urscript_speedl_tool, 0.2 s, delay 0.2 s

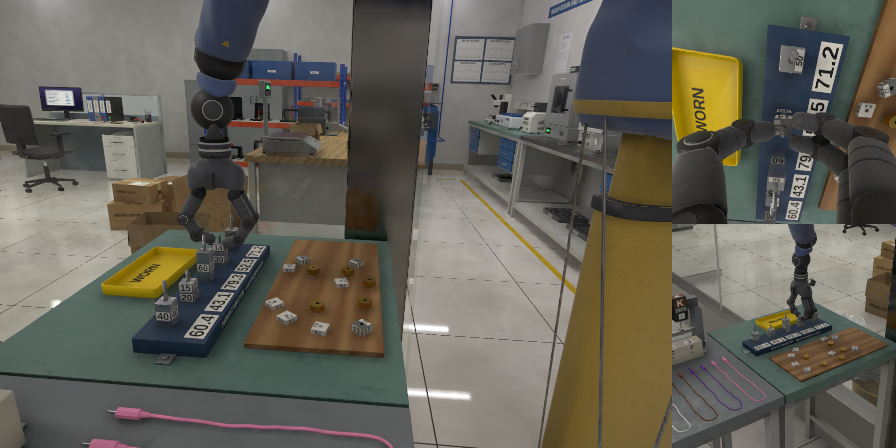R -227 302 791, 0 100 0, 100 0 -2, 16, tips 0 -21 159, 15 18 160, -15 18 160. Base. Camera 373, 1 31 95, 100 -3 0

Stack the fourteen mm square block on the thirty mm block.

speedl(in_tool([-0.001, 0.002, 0.000, 0.00, 0.00, 0.00]), a=5)
rq_move(252)
set_thumb([0.000, -0.009, 0.005])
set_index([0.000, 0.007, 0.003])
set_middle([0.000, 0.006, 0.003])
set_base([0.000, 0.000, 0.00])
